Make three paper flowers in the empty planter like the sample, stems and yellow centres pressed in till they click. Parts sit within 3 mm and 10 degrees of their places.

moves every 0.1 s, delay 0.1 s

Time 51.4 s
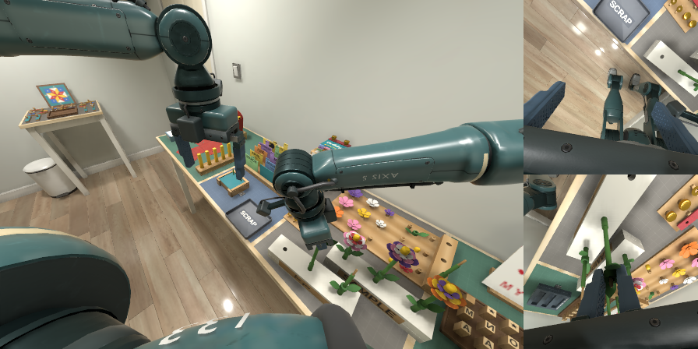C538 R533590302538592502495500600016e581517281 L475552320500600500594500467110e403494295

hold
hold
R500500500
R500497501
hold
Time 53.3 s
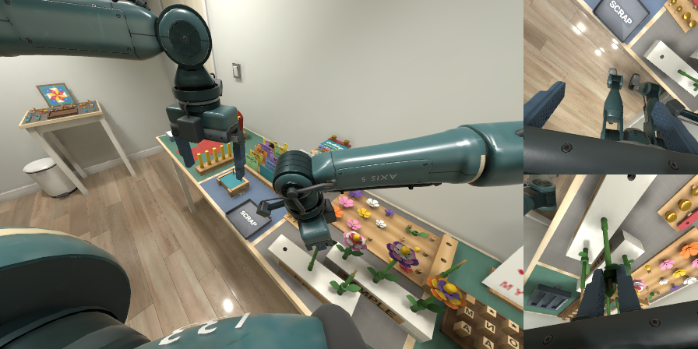C538 R533590302538592502495500600016e581518281 L475552320500600500594500467110e403494295

R500500500
R500497500
hold
R500499500
R500503500
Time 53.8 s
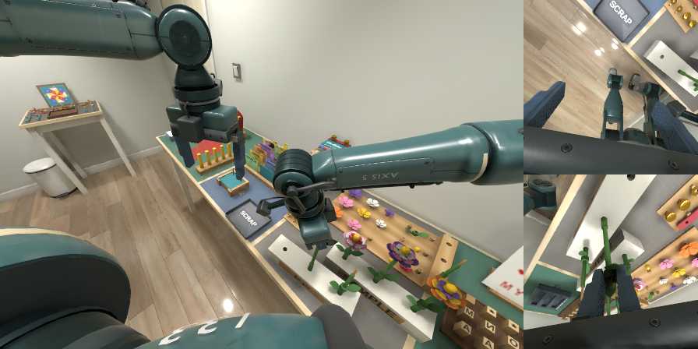C538 R533589302538592502495500600016e581517281 L475552320500600500594500467110e403494295

R500505500
hold
hold
R500500500
R500497500
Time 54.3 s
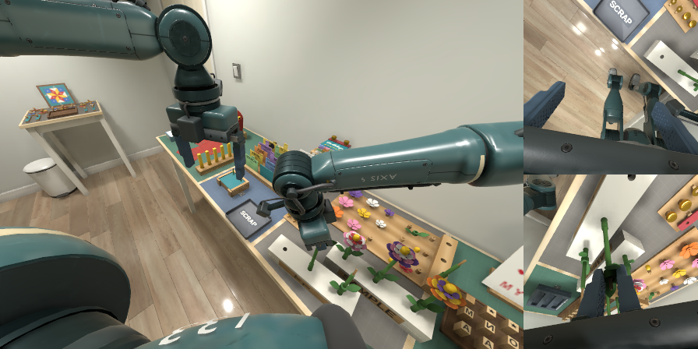C538 R533590302538592502495500600016e581518281 L475552320500600500594500467110e403494295

hold
R500499500
R500503500
R500505500
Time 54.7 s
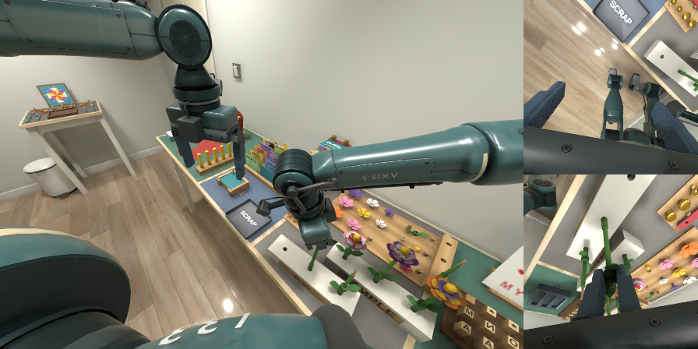C538 R533590302538592502495500600016e581518281 L475552320500600500594500467110e403494295

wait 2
R500500500
R499499500
R499498500
hold
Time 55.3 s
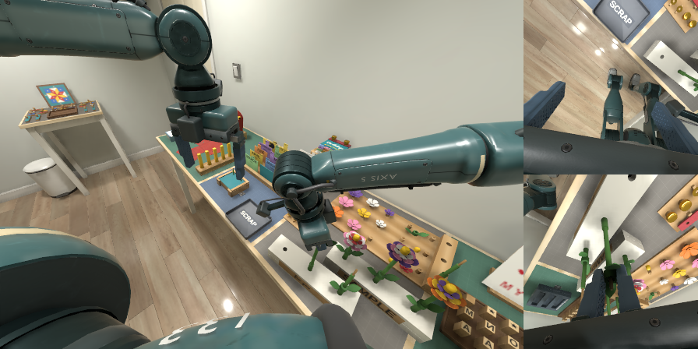C538 R532590302538592502495500600016e581518281 L475552320500600500594500467110e403494295

hold
hold
R501500499
R501501499
hold
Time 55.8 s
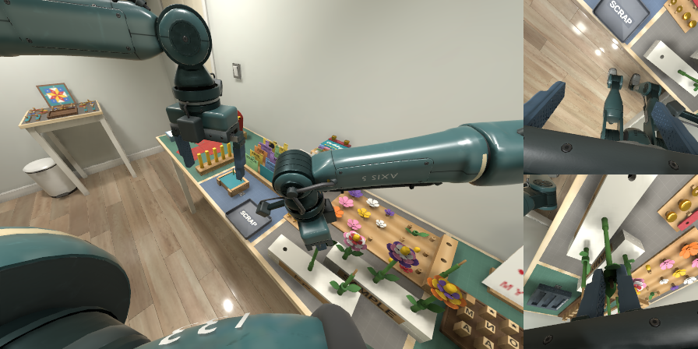C538 R533590301538592502495500600016e581518281 L475552320500600500594500467110e403494295

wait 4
R500501500
R500502500
R500504500
R500504500
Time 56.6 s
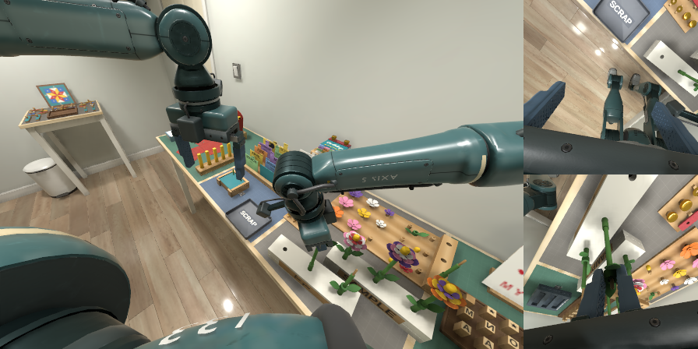C538 R533590301538592502495500600016e581518281 L475552320500600500594500467110e403494295

hold
hold
hold
R500507500
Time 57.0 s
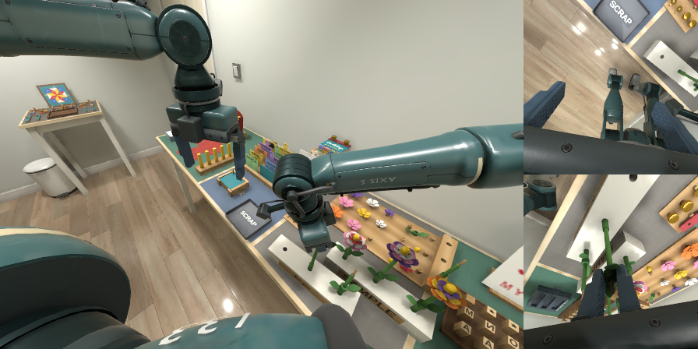C538 R533591301538592502495500600016e581519281 L475552320500600500594500467110e403494295

R500515500
R500523500
R500528500
R500532500
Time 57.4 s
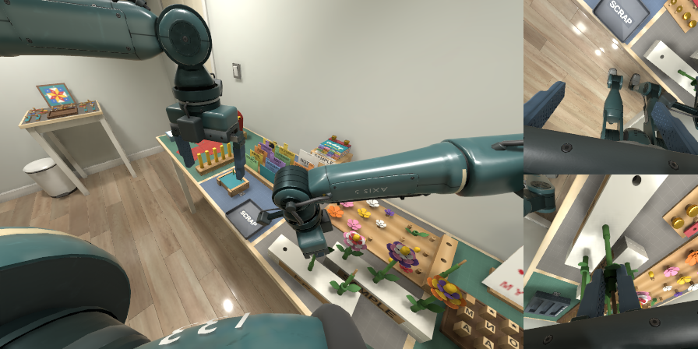C538 R533599301538592502495500600016e580522282 L475552320500600500594500467110e403494295

R500532500
R500528500
R500523500
R500516500
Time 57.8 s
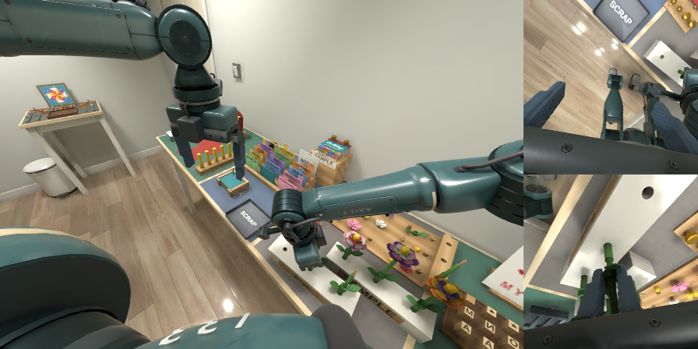C538 R533611301538592502495500600016e578529284 L475552320500600500594500467110e403494295

R500510500
R500504500
hold
hold
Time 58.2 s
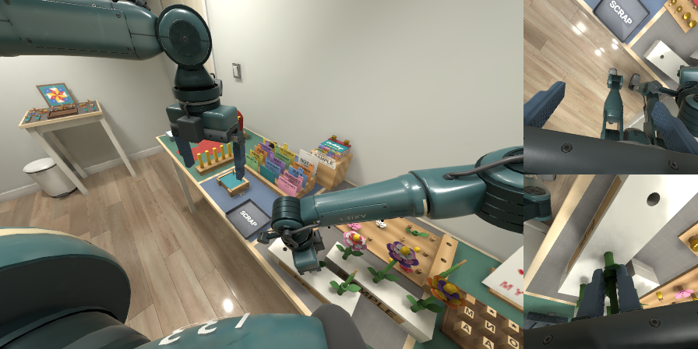C538 R533615301538592502495500600016e578532285 L475552320500600500594500467110e403494295

R500500500500500500510
hold
hold
hold
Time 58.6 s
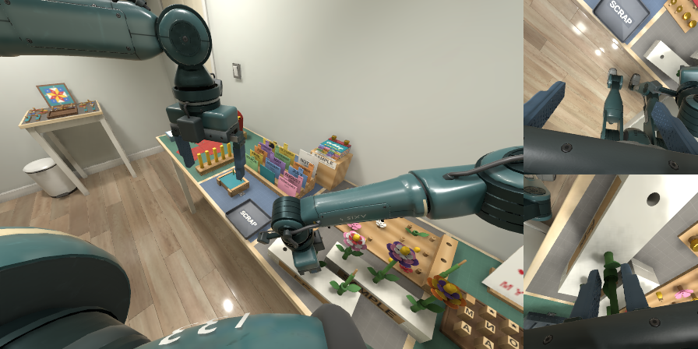C538 R533615301538592502495500600026e578532285 L475552320500600500594500467110e403494295

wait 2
R501488500500498501500
R502475501500496501500
R507463503499492503500
R513458504499488505495
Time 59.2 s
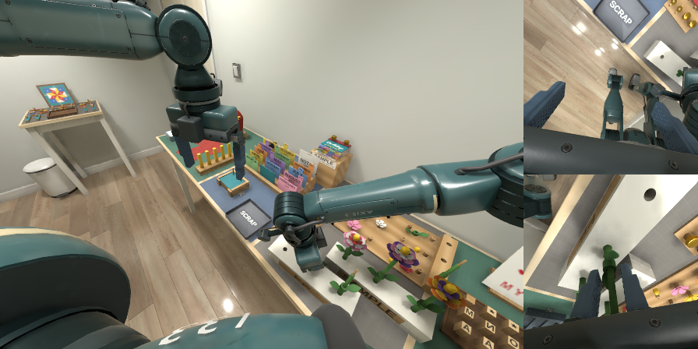C538 R533610302537593503493499600026e580529284 L475552320500600500594500467110e403494295

R523458506499486506500
R531463507499485505500e539477473
R538469507498485505500e540483469
R542474506497485505500
